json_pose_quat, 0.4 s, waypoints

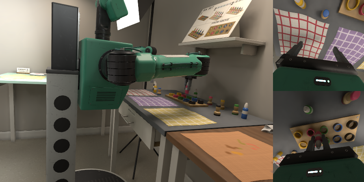R 687 83 886, -1 0 -100, -10 -100 1, 24. L 477 281 913, 0 0 -100, 0 -100 0, 110. Base. Camera -150 -858 1040, 42 89 -17, 91 -42 8
{"right": {"position": [0.687, 0.083, 0.886], "rotation": [0.002, 0.999, -0.049, -0.006], "gripper": 0.024}, "left": {"position": [0.477, 0.281, 0.913], "rotation": [0.000, 1.000, 0.000, -0.001], "gripper": 0.110}, "base": [0.000, 0.000, 0.000]}

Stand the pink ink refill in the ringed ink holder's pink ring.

{"right": {"position": [0.691, 0.118, 0.886], "rotation": [-0.001, 0.999, -0.043, -0.001], "gripper": 0.022}, "left": {"position": [0.478, 0.281, 0.913]}}
